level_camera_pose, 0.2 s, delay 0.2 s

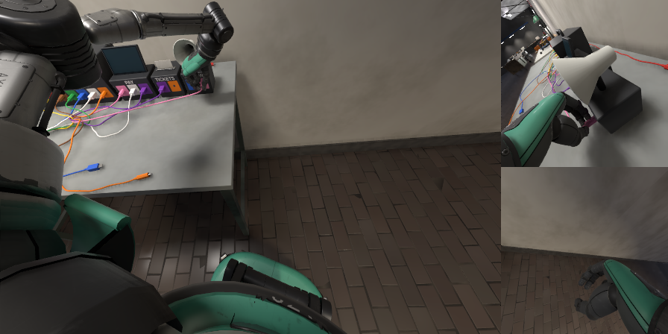R 470 24 68, -1 100 1, 59 -1 81, 24, tips 15 27 124, 24 66 125, 6 66 125, -10 40 66, -21 39 59. L -201 334 574, -4 99 13, 99 5 -9, 3, tips 9 -41 123, 23 -61 125, 7 -56 126, -11 -43 56, -22 -42 51. Base. Head 21 46. Camera 385, -6 84 54, 100 8 0
R617506267499600501559499581024t500500500i500500500m500500500r500500500l500500500 L450583393496599513599505491003t500500500i500500500m500500500r500500500l500500500 B500500500 E500500

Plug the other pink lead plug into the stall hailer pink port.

R618506268499600501559500581024m500501500 L450584392497599515599505489000t509475488i498514495m498514492r500501502l501501501 B500500499
